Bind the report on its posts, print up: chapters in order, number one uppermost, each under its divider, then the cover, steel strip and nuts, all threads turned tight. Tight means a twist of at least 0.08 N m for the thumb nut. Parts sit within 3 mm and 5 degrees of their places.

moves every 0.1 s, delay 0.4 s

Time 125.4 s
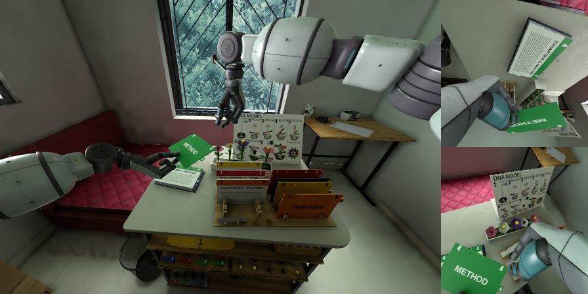C532 R501557386453584472569555546000t521543653i524573655m508554593e597508315 L453592378580485558467408522000t520449652i525434655m509445578e340561259 E500532

R501507498513478493500e510498495 L489510490489482512500
R500508497514476492500e512499494 L488512490488481513500t509479492i503519492
R500508496515475492500e514499493 L489514492488481513500
R501508496515474492500 L490518493490483511500
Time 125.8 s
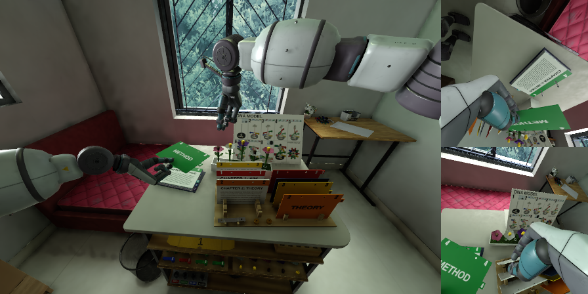C532 R502561385471592474553539575000t521543653i524573655m508554593e599507314 L447597374564507577476407528000t520449653i525434655m509445578e336550255 E500532

R501514497513477493500 L493524496493488508500
R501522497510482494500 L497529498496493505500
R500532499507488496500e510513499 L498529500498497502500
R500541500e507518502 L499526500
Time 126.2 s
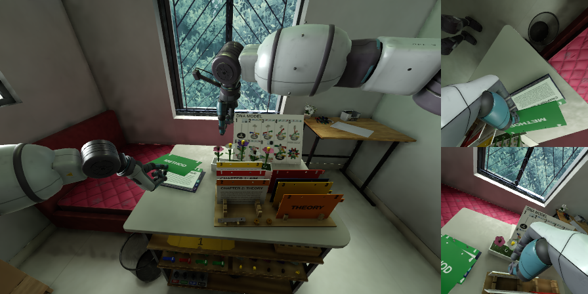C532 R503564384490599487524515596000t521543653i524573655m508554593e604506311 L441604370538529588483409537000t520449653i525433655m509445578e337546258 E500532

R500542500501498500500e503519504 L500518500
R500536500e501517504 L500510500
R501523499
R500511499 L500501499
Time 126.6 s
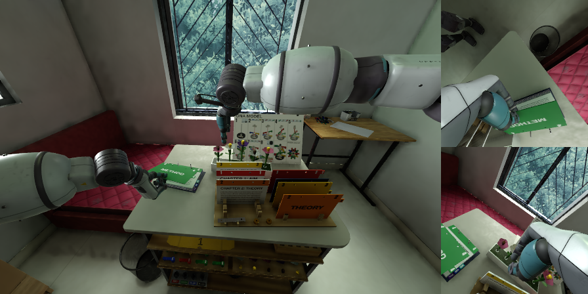C532 R504576384500600500501500600000t521543653i524573655m508554593e610510309 L439616370528535589485410540000t520449653i525433655m509445578e339549262 E500532

R500503500
hold
hold
Lt510479492
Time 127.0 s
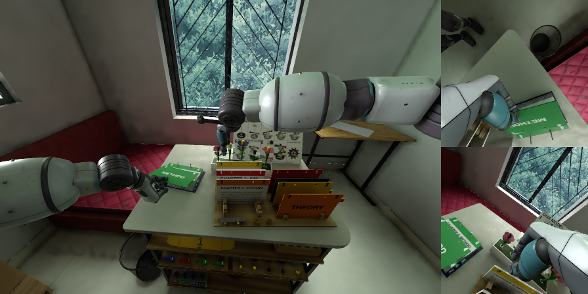C532 R504588384500600500500500600000t521543653i524573655m508554593e610517311 L439619369528535589485410540000t520449653i525433655m509445578e340551262 E500532

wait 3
R509501498501504500500t500498500i499502500 L501495504501499499500
R519503497503509499500 L502491509501499498500
R532506495505513499500e515499491 L504488515501499497500
R539509493506516499500e519502489 L506488520502498497500
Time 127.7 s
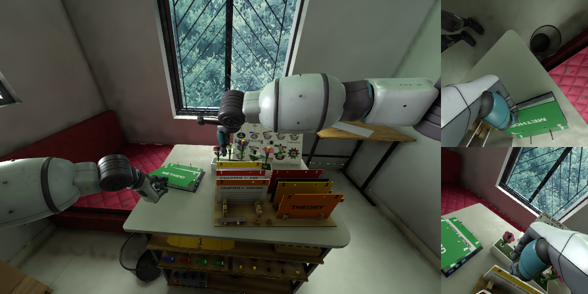C532 R504589384500600500500500600000t521543653i524573655m508554593e610518311 L439619369528535589485410540000t520449653i525433655m509445578e340551263 E500532

R534511494506515499500e515506492 L507493523
R524515496504511499500e508506496 L506501522
R511512499 L503506516
R502508499 L501509507
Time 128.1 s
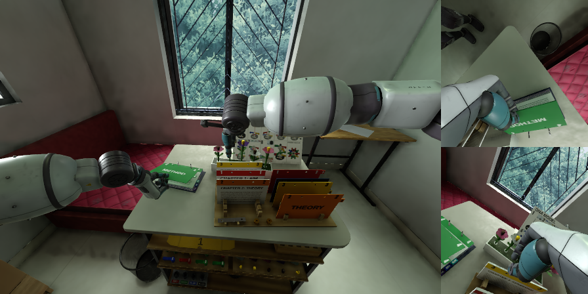C532 R512591383501600504512496599002t521542653i524574655m508554593e615518309 L440616373528534590482410539000t520449653i525433655m509445578e341550264 E500532

L500509502
L500509500
L501510500
L501510501t511479491
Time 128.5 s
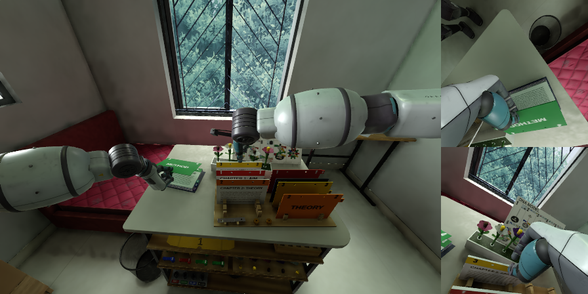C532 R523595381502599510528489596002t521542653i524574655m508554593e619520306 L442616382527532591480410538000t520449653i525433655m509445578e344551270 E500532

L501507501
L500504500
R500500500
hold
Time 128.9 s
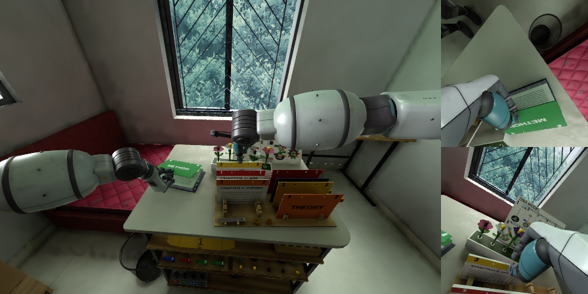C532 R523596381503599510527489596002t521542653i524574655m508554593e619521306 L442620383527532591480410538000t520449653i525433655m509445578e345553271 E500532

hold
hold
hold
R500503501 L500503500e500499500
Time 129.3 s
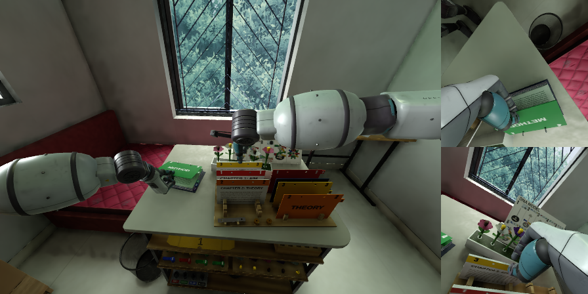C532 R523596381503599510527489596002t521542653i524574655m508554593e619521306 L443622383527532591480410538000t521449652i525433655m509445578e345554272 E500532

R499507502 L500506500e500498501
R499511503 L500509500
R499514502 L500510500
R499511502 L500506500
R500508500 L500504500
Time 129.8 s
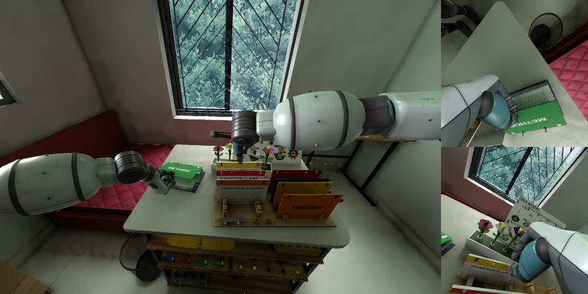C532 R523597382503599510527489596002t521542653i524574655m508554593e619521307 L443623383527532591480410538000t521449652i525433655m509445578e345554272 E500532

R500504500
R500502500t500503500i500499500 Lt509484494i502514494
R500501500t500506500i500496500 Lt503495498i501505498
Lt500501500i500499500
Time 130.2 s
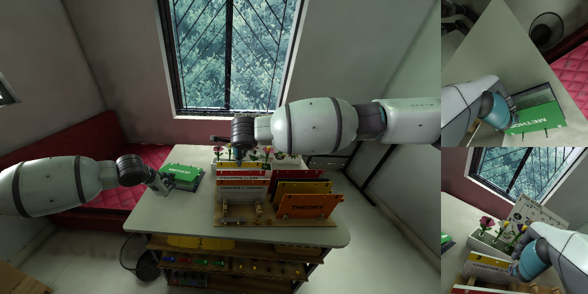C532 R522602382503599510527490596002t521542653i524574655m508554593e618524307 L443626383527532591480410538000t521449652i525433655m509445578e346554272 E500532

Rt500505500i500495500 L500500500
Rt500505500i500495500 Lt501501500
Rt500500499i500495500 Li500499500
Rt500504499i500497499 Lt501503500i500498500
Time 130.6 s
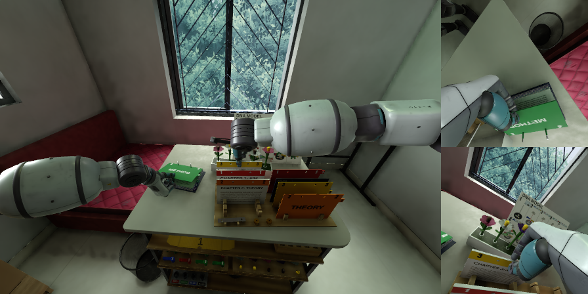C532 R522603382503599510527489596000t521545653i524572655m508554593e618525308 L443626383527532591480410538000t520449652i525433654m509444578e346555272 E500532

Rt501510497i501492497m500500497 Lt501506500i499495500m500501503
Rt502516495i502488495m500499496 Li499494500m500501505
Rt502516494i502486494m500500496 Li499497500m500503507
R500499500t502516494m500500496 Lm500500508
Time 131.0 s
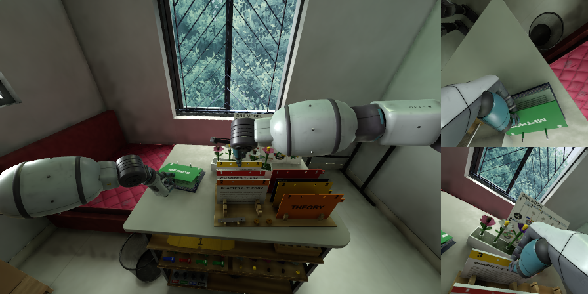C532 R522603382503599510527489596000t521547654i524568656m508554593e618525308 L443626383527532591480410538000t520451652i525431655m509445578e346555272 E500532

R500495500m500500496 L500500498499500500500t500501501
R500489500m500500496e499493499 L499500496497500501500m500499505
R500479500t503515495i503485495m500500496e500485497 L498500494494500502500
R500469500 L498500491491500502500m500500503
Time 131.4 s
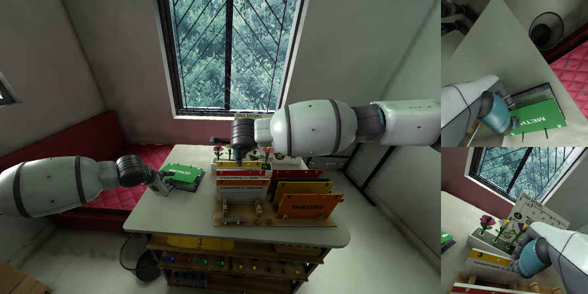C532 R522603382503599510527490596000t521549653i525567655m508554589e618525308 L443626383527532591480410538000t521457653i524425655m509447585e346555272 E500532

R500457500m500500496 L497501489489500502500
R500450500e501477493 L497501490489500503500t501502500i500498500
R500443500e500473492 L498500492491500503500t501503500i500497500
R499442500m500501498e498472492 L499499494493500502500t500503500
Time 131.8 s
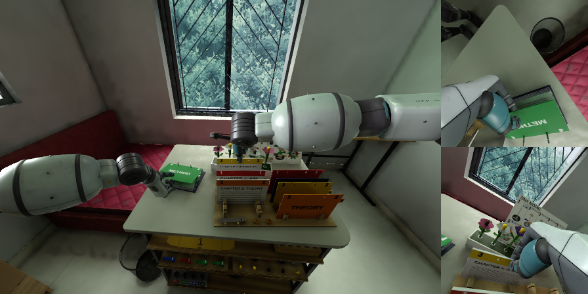C532 R522597382503599510527489596000t521550653i525568655m509554583e618522307 L442627381527538588482412544002t521458653i524425655m509446591e346554273 E500532

R498445500499502501500e497474493 L499491497
R497452501497505503500e493480497 L500482499
R493466502494509505500e489486502 L501473501501502498500
R490481503492514508500e483492508 L502469502503505496500
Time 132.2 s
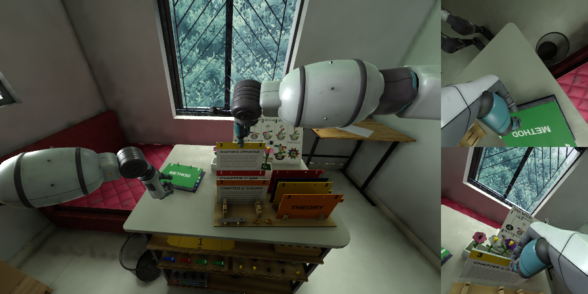C532 R522575382503599510527489596000t521550653i526567655m509554580e619512304 L441628376525552582485418556005t522460653i524423655m509446593e347551274 E500532

R487494504489519510500e480498512 L503473503507510491500
R485500505488521512500e478502514 L504479504511515487500
R484503504488521512500e481506513 L504485505514518484500
R486501503489520511500e483507512 L505487506515519483500
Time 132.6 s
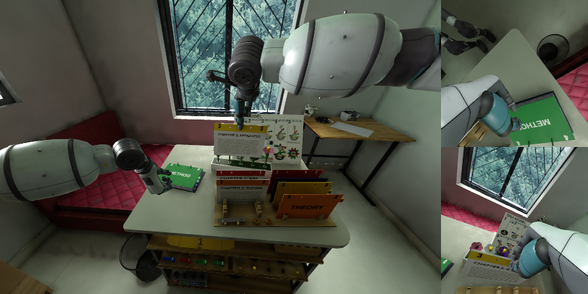C532 R520557383497600504538497593000t521550653i526567655m509555579e616503303 L441619376528552581485419557006t521461654i524423655m509446593e346549274 E500532

R488502503489519511500e485506510 L506489506515518483500
R488502503490518511500 L506490507515518484500
R489503503490518510500 L506491507514517485500
R488502502490518510500 L506490508514517485500
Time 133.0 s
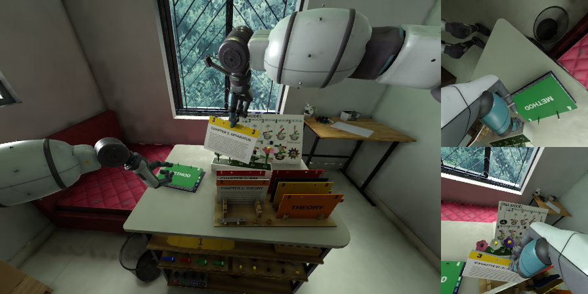C532 R513556384478597490562521575000t521550653i526567655m509555579e608504308 L445609378554531579481414547007t521461654i524423655m509446593e341549265 E500532

R487503502489518510500 L507491508515518484500
R487503502489519511500 L509490508516520483500
R486504502488521513500t503515495m500501500e495512506 L510489509516521482500
R486504502487522513500e496512505 L511488511517521481500
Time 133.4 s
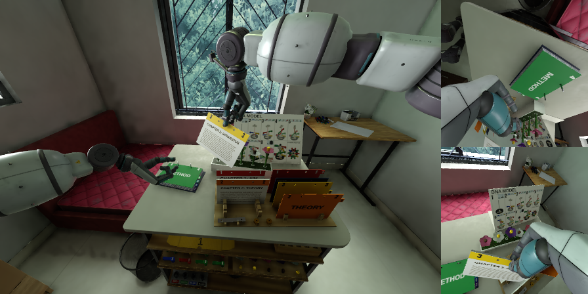C532 R507557384460590485575542550000t521549653i526567655m509555579e602507312 L448602380576501565471411535007t521461654i524423655m509446593e339556260 E500532

R486503502487521513500e498513504 L511488511517521481500
R487504501489519512500 L511490509515518483500
R488503501490518510500 L510491507512515486500
R492502500493513508500 L507494504508510491500
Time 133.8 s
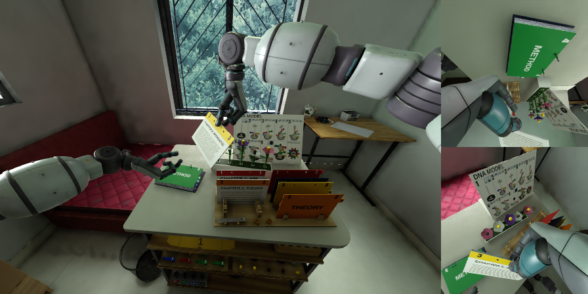C532 R500558385440578485576562517000t521549653i526567655m509556579e599513315 L453596382588469536458413526007t521461654i524423655m509446593e345571265 E500532

R495500499496507505500 L503497502504505495500
L501498500502502498500
Rt504516495
hold
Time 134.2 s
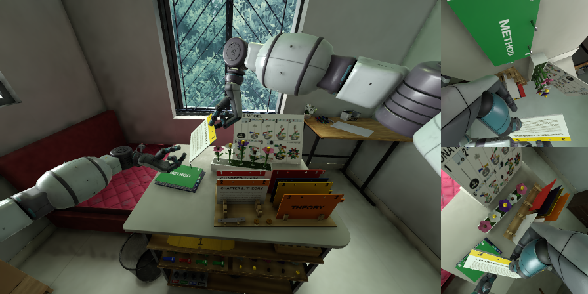C532 R493559386425566493566574485000t522549653i526567655m509556579e598518317 L457590384583445505446419522007t521461654i524423655m509446593e357584277 E500532

hold
hold
hold
L503499502501500499500
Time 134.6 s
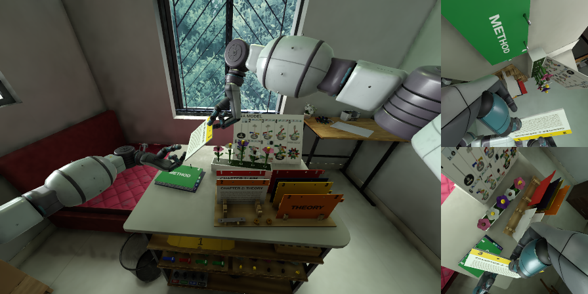C532 R492559386423563495563575481000t522549653i526567655m509556579e599520317 L457590385582443501444420521007t521461654i524423655m509446593e361586281 E500532

L507497504502501499500
L512494506502502499500
L516491507502503498500
L517490505
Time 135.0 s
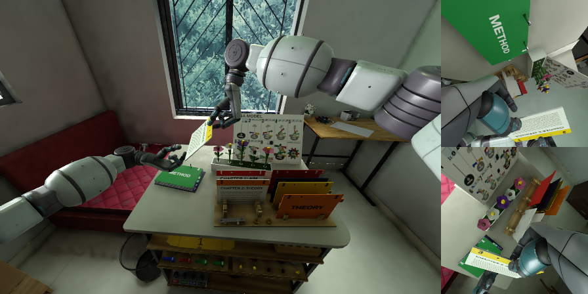C532 R492559386423563495563575481000t522549653i526567655m509556579e599520317 L457590385582443501444420521007t521461654i524423655m509446593e361586280 E500532

L514489502501501499500e504495507
L510490500e501494504
L507493499t500497500i500501500
L504497500t500493500i500505500
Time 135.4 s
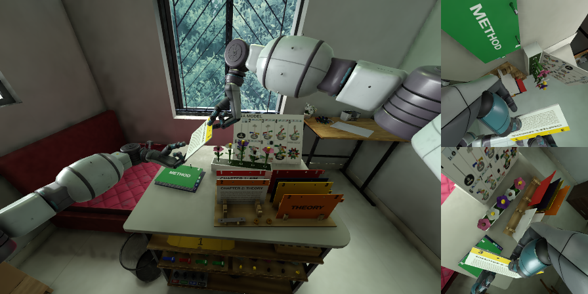C532 R492559386423563495563575481000t522549653i526567655m509556579e599520317 L463587387580441496443421520007t521461654i524423655m509446593e365587285 E500532

hold
Lt500494500i500505500
Lt500495500i501505500
Lt500495500i501505500
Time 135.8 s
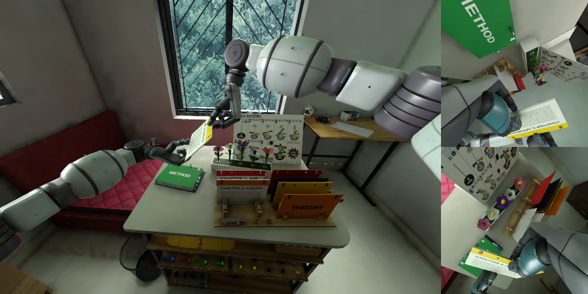C532 R492559386423563495563575481000t522549653i526567655m509556579e599520317 L467583387580440495442421520005t521460654i524423655m509446593e366586287 E500532

Rt503512496i501489496 Lt500495500i501505500
Rt501504499i500496499 Lt500495498i500505498
Rt500499500i500501500 L500499500t501487495i502513495m500500497
Lt503480491i504520491m500501496
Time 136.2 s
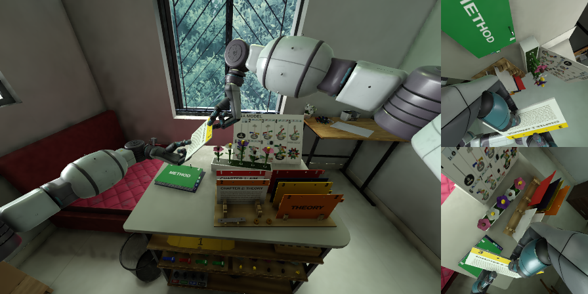C532 R492559386423563495563575481000t522549653i526567655m509556579e599520317 L467583387580440495442421520000t521452654i524430655m509446593e366586287 E500532

Ri500501500 Lt503478491i504521491m500500496
Rt500499500 Li503521491m500500496
Rt500497500i500502500 Lm500500496
Rt500496499i500504499 Lm500500496
